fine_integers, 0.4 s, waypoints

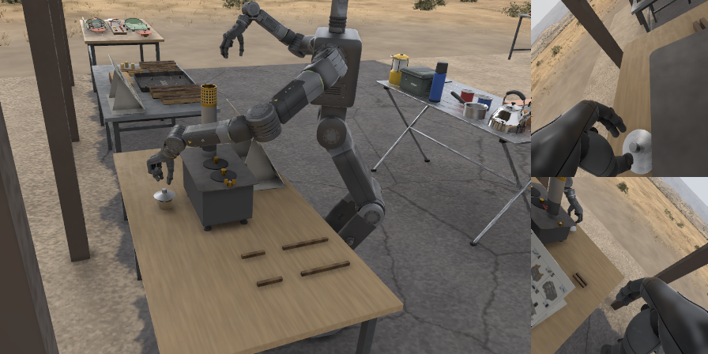R 449 -341 441, 0 0 -100, 71 71 0, 70, tips 15 4 124, 24 90 126, 6 89 126, -10 40 66, -21 40 59. L 570 357 120, 0 0 -100, -86 50 0, 32, tips 15 -23 125, 24 -70 125, 6 -70 125, -10 -40 66, -22 -39 60. Base. Camera 52 1752 883, 9 -89 -45, -99 -13 4
44925,-34089,44146,12045,28979,-8,7001,1459,428,12428,2359,8954,12566,620,8903,12576,-1020,3989,6618,-2145,3953,5899,56953,35722,12040,-15617,27225,-40,3177,1499,-2348,12452,2357,-7017,12511,620,-7033,12549,-997,-4003,6612,-2153,-3916,5952,0,0,0

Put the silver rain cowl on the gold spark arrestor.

44956,-34037,44142,12047,28978,-13,6992,1454,459,12430,2356,8897,12565,616,8844,12578,-1026,3982,6620,-2174,3961,5828,57094,35692,7871,-15616,27252,95,3212,1512,-2333,12453,2403,-7024,12532,617,-7097,12549,-986,-4014,6570,-2113,-3851,5945,-14,-6,2
